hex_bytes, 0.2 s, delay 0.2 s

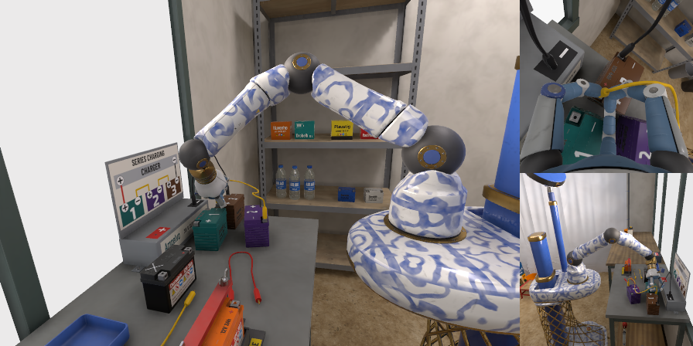R -144 289 803, 7 70 71, 99 2 -11, 6, tips 0 -15 133, 9 6 131, -2 7 130. Base. Camera 393, -1 26 97, 100 4 0

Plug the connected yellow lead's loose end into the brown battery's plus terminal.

7F77F980B800800800EDB800800800800800800800800800800800800
